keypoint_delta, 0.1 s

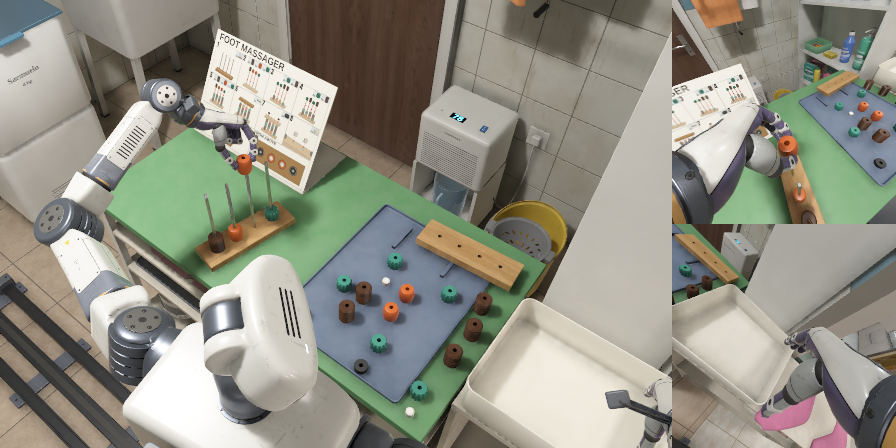R 485 914 371, 0 100 0, 48 0 88, 96, tips 15 -12 123, 21 106 124, 4 106 125, -13 107 122, -28 104 102. L -203 933 983, 32 87 -37, -77 1 -63, 27, tips 16 -24 124, 24 -65 125, 6 -67 126, -10 -43 56, -22 -42 51. Base. Camera 1186, 0 76 65, 100 0 0

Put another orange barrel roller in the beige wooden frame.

R500500500 L498506499516501514493499495t501484496i499507498m500509497r500500500l501501501 B500500500
